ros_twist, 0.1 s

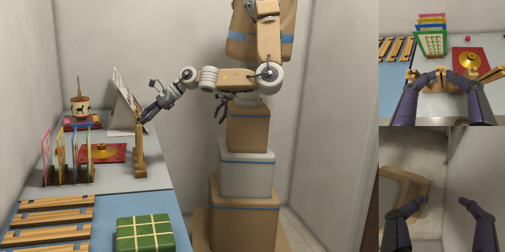R 114 -332 739, 40 -1 -92, 25 -96 12, 69, tips 0 -43 146, 0 42 147. L 454 423 962, 75 16 -64, 21 -98 0, 11, tips 0 14 145, 0 -14 146. Base. Camera 269 1571 1341, 1 -95 -32, -100 -1 2

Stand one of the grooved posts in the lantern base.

right_twist: {linear: {x: 0.000, y: 0.000, z: 0.000}, angular: {x: 0.00, y: 0.00, z: 0.00}}
right_gripper: {position: 0.069}
right_thumb: {thumb_x: 0.000, thumb_y: 0.000, thumb_z: 0.000}
right_index: {index_x: 0.000, index_y: 0.000, index_z: 0.000}
left_twist: {linear: {x: -0.004, y: -0.008, z: 0.095}, angular: {x: 0.00, y: 0.00, z: 0.00}}
left_gripper: {position: 0.000}
left_thumb: {thumb_x: 0.000, thumb_y: 0.000, thumb_z: 0.000}
left_index: {index_x: 0.000, index_y: 0.000, index_z: 0.000}
cmd_vel: {linear: {x: 0.000, y: 0.000}, angular: {z: 0.00}}
